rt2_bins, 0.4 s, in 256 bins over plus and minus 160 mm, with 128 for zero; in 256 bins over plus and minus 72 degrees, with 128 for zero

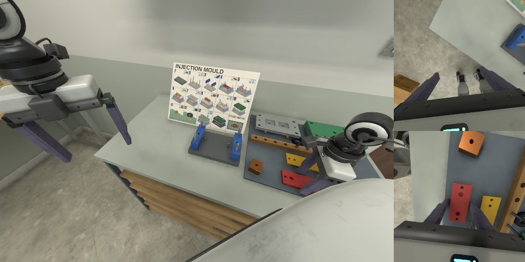R 189 -464 27, 0 0 -100, 72 -69 0, 70. L 436 115 223, 0 0 -100, 0 -100 0, 128. Base. Camera 145 -32 487, 65 -28 -70, -39 -92 0

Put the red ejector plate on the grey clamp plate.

0 128 128 125 128 128 128 196 128 128 128 128 128 128 0 128 128 128
